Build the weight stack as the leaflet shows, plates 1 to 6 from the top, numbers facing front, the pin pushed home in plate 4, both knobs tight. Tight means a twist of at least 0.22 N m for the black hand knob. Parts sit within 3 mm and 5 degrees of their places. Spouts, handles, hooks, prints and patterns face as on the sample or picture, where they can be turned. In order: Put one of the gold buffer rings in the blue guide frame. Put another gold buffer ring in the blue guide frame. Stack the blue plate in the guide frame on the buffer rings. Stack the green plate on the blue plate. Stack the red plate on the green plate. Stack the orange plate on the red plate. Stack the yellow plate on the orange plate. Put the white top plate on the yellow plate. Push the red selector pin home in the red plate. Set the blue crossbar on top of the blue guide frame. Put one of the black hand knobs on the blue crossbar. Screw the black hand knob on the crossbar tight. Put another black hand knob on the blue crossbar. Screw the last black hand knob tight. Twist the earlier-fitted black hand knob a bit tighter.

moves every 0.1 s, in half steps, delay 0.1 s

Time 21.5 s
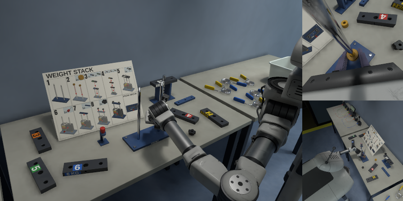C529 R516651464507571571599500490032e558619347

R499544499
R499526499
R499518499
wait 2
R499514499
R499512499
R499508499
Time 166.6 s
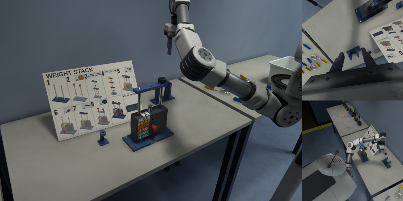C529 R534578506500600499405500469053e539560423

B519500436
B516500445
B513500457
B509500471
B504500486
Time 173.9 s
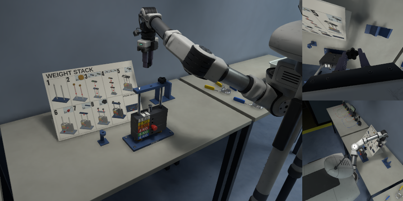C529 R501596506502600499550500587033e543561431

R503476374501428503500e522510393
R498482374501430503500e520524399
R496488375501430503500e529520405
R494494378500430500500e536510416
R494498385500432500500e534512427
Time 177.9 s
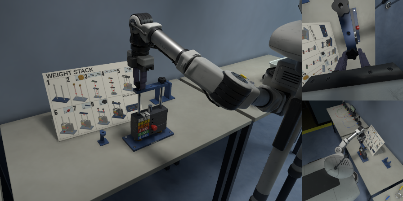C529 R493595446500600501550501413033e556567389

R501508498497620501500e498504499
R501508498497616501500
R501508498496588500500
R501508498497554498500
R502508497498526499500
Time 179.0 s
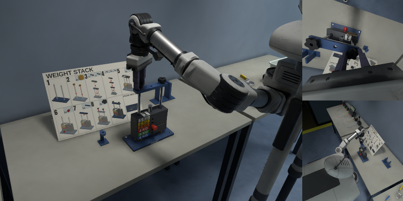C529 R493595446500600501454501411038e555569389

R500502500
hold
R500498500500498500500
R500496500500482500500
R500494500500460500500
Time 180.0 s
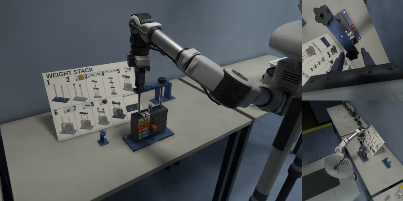C529 R493595446500600500535500406050e556565389

R501498498502378501500e504496498
R501500503500380500500e500502500
R501500503501380498500
R501500503503380499500e503498499
R500500500502378501500e499506497
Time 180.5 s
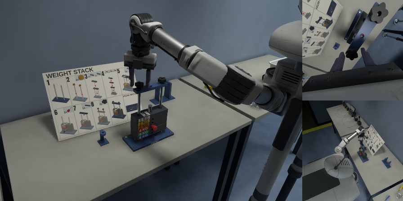C529 R493595446500600500599500489050e558562389

R498502499500378500500e497508498
R499500502500378500500e500500500
R499500502502380501500e500498500
R500500500502380501500e500500500
R500500500503378499500e500502500
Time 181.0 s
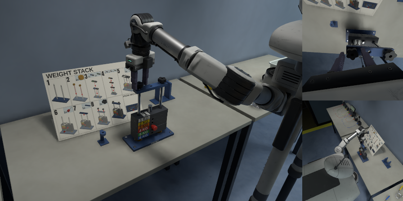C529 R493595446499600500554501584050e558563389

R500500500503378499500e499502502
R500500500500378500500e499500502
R500500500500378500500e499496502
R500500500501380498500e499498502
R500500500503380499500e499500502
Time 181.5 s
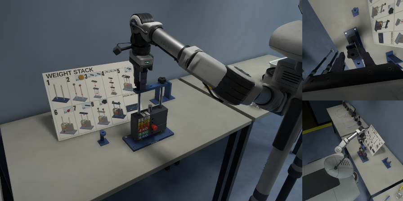C529 R493595446500600500439500580050e558563389

R500500500502378501500e500502500
R500500500500378500500e499502502
R500500500501378498500e499498502
R500500500501384498500e500500500
R501500498500410500500
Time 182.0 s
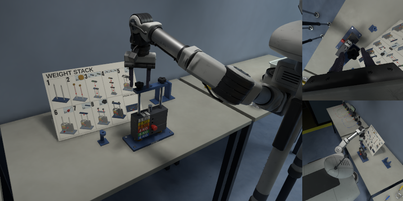C529 R493595446500600500400500492050e557563390

R500500500500440500460e498506499
R500500500500464500460
R500502500500480500460
R500500500500490500500
hold
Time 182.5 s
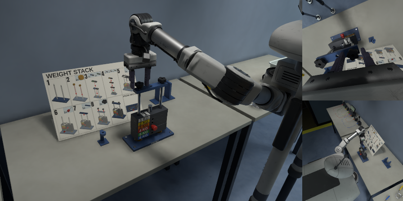C529 R493595446500600499413500451050e557563390

R500500500
hold
R500500500500502500460
hold
hold
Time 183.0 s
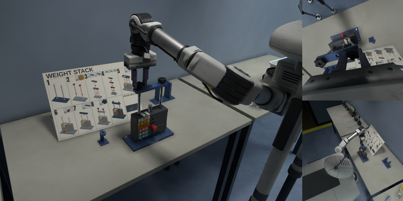C529 R493595446500600499413500451033e557563390

R500500500500522500500
R500500500500550500500
R500500500500582500500
R500500500500606500500
R500500500499618502500e498506499
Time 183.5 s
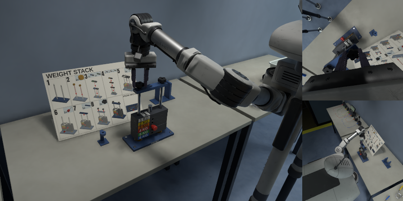C529 R493595446500600500400500493033e556565389

R500500500499622502500
R501500498497622501500
R501500498499622502500e505494496
R503500499499622502500
R503500499497622501500e501502498
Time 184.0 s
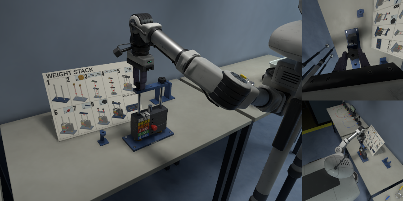C529 R493595446500600500449500586033e556567389

R503500499498622499500e503498499
R503500499498622499500
R503500499498622499500e501502498
R504500498497622501500e503494499
R504500498497620501500
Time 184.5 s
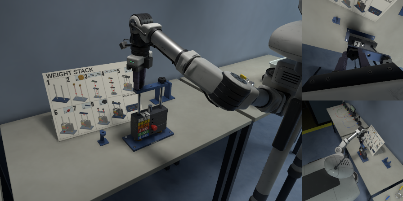C529 R493595446499600501555500584033e556567389

R504500498497620501500e500498500
R504500498497622501500e503492499
R502500497496622502500
R502500497496622502500e500498500
R502500497496622502500e502496501
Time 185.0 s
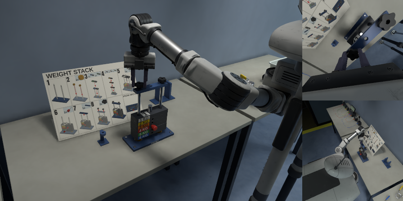C529 R493595447500600502599500489033e556567389

R502500497496620502500
R502500497496620502500e503494499
R502500497499622502500
R502500497499622502500e501500498
R499500497499620502500e504492500
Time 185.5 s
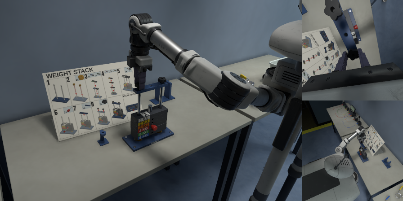C529 R493595447501600501534500406033e555567389

R499500497499616502500
R499500497499596502500
R499500497497568501517
R499500497499536502500
hold
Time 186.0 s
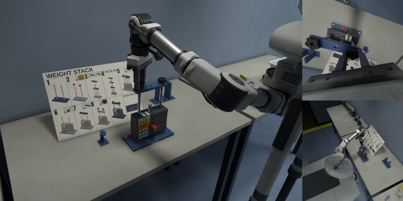C529 R493595446501600500453501412033e555568390

hold
hold
hold
R501502503500498500500
R499502502500484500500
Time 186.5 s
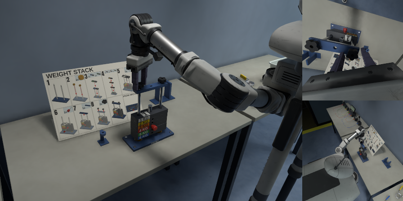C529 R493595446500600500451500413050e555569389

R500500500500464500500
R500498500500428500500
R500500500501398498500e512474500
R500500500503382499500
R499500497502380501500e511480497
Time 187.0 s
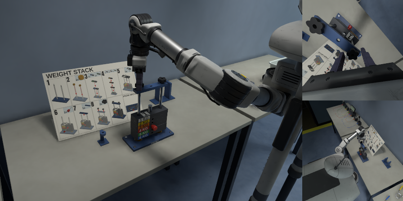C529 R493595446501600500508500400050e556566390

R501500498500380500500e506492499
R500500500501378498500e500500500
R500500500503378499500e501500498
R500500500502378501500e501500498
R502500501500380500500e501502498
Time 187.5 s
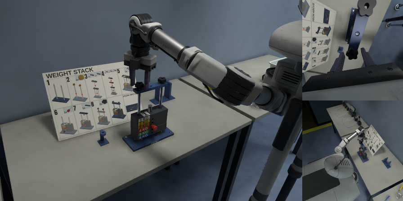C529 R493595446500600501593500463050e558563389

R501500503501380498500e497504501
R500500500503378499500
R500500500502378501500e503496499
R500498500500378500500e498506499
R499500502500380500500e494508501
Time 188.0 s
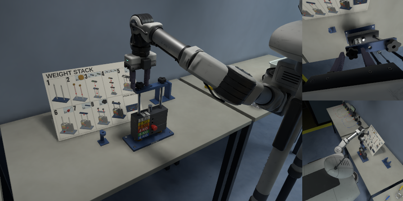C529 R493595446499600500575500567050e558563389

R499500502502380501500
R500500500502378501500e502496501
R500500500503378499500e499500502
R500502500501378498500e496504502
R498500499501378498500e496502502
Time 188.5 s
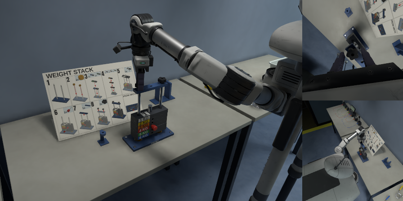C529 R493595446499600500474500596050e558563389

R500498500500380500500e499500502
R500500500500380500500e501496503
R498500499500378500500e499502502
R498500499502378501500e498504499
R498500499502384501500
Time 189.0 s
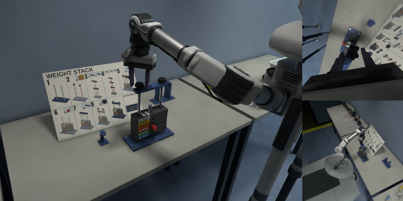C529 R493595446500600499402500519050e557563390

R499500497501412498500e500500500
R501500498501444498460
R500500500500468500460
R500500500500482500460
R500500500500492500500
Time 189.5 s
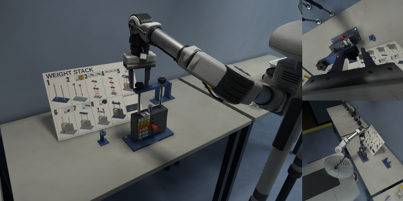C529 R493595446500600499408500460050e558562390

hold
R500500500500500500461
hold
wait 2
R500500500500518500500e496512500
R499500502500542500500
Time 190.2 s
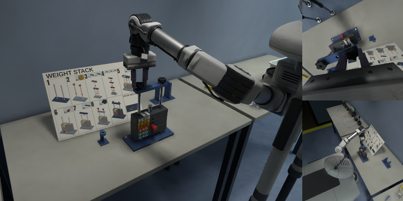C529 R493595446501600500409500458033e558562390

R499500502500576500500
R499500502499604502500
R501500503499618502500
R501500503499622502500e501500498
R502500501499622502500
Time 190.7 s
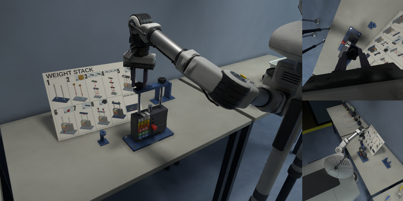C529 R493595446500600500404500529033e555567390

R503500502499622502500e499502497
R503500502499622502500e505496496
R504500500499622502500
R504500500499622502500e502500497
R504500500498622499500e504496498
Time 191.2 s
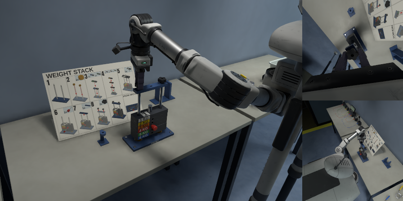C529 R493595446499600500484500599033e556567389

R506500499498622499500
R506500499497622501500e502502497
R505500496497622501500e504494498
R505500496497622501500
R505500496497620501500e504494498
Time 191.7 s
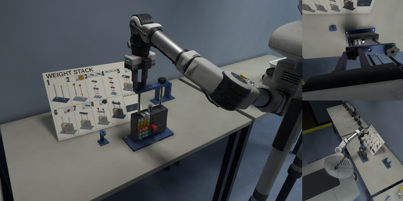C529 R493595447499600501581500558033e556567389

R503500495497620501500
R503500495497622501500e498504499
R501500494496622502500e503494499
R500500496496622502500
R500500496496620502500e500502500
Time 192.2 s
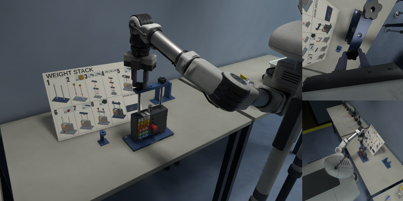C529 R493595446501600501588500453033e556567389

R500500496499620502500e503492499
R500500496499622502500
R498500496499622502500
R498500496499616502500e502496501
R499500497499590502500
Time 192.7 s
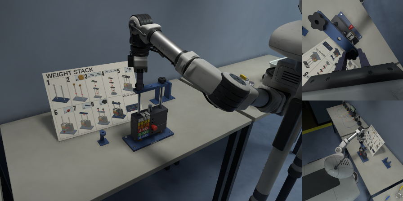C529 R493595446501600501487501401033e555568389

R498500499499560502517
R499500497499532502500
hold
hold
hold
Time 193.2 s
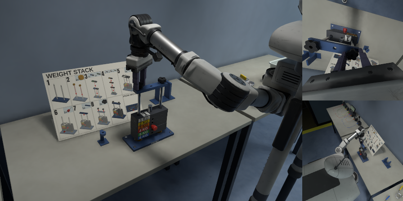C529 R493595446501600500450501413044e555568389

hold
R499500502500496500500
R500500500500482500500e504488500
R500500500500462500500
R500500500500428500500
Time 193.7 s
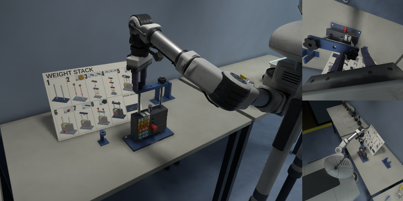C529 R493595446500600500459500409050e556567389

R502500501501398498500
R503500499501382498500
R501500498502378501500e508486498
R502500501502380501500e505496496
R501500503502380501500e498504499
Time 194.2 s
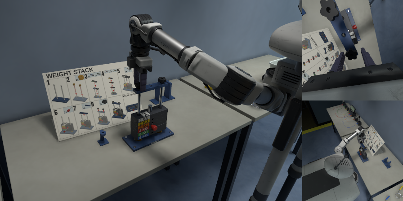C529 R493596446500600501551500414050e558563389

R499500502501378498500e497506501
R500500500501378498500e497504501
R500500500503380499500e501498498
R502500501502380501500e501498498
R499500502500378500500e500500500
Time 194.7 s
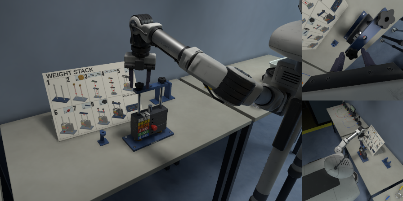C529 R493596446500600501600500507050e558563389

R499500502500378500500e499500502
R499500502503378499500e500502500
R500500500503378499500e500502500
R500500500502380501500e500498500
R500500500500380500500e499498502
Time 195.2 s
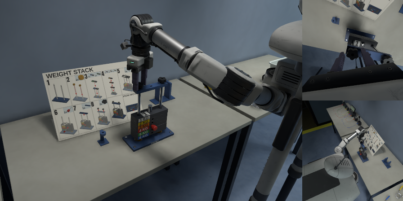C529 R493595446499600500538500593050e558563389

R500500500500378500500e499502502
R500500500501378498500e499500502
R500500500503378499500e499498502
R500500500502378501500e500500500
R500500500500380500500e499502502
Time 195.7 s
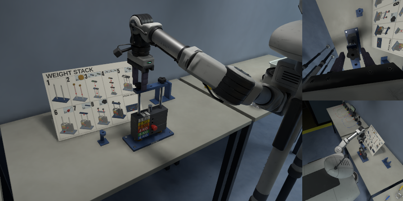C529 R493595446500600500434500575050e558563389

R500500500501380498500e497504501
R500500500501378498500e500500500
R500500500500384500500e502496501
R500500500500412500500e500500500
R500500500500442500460e498506499
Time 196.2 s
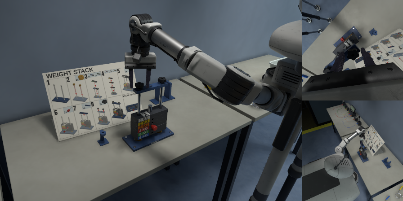C529 R493595446500600499402500479050e557563390

R500500500500466500460
R500500500500480500460
R500500500500492500460
R500500500500498500466
hold
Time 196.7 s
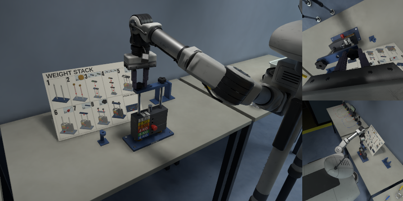C529 R493595446500600499410500457033e557563390

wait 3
R501500498500520500500
R501500498500544500500
R501500498500578500500
R501500498500604500500
R501500498500618500500
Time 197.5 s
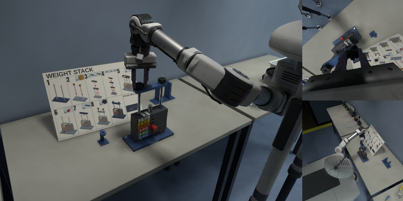C529 R493595446500600500401500486033e557565389

R501500498497622501500e500502500
R501500498497622501500
R501500498499622502500e500496500
R501500498499622502500e505492496
R501500498499622502500
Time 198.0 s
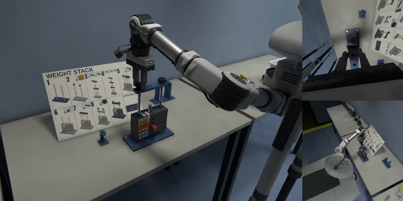C529 R493595446500600500443500582033e556567389

R501500498497620501500e501500498
R501500498497620501500e503496499
R501500498497622501500
R501500498497622501500e499498502
R501500498497622501500e503496499
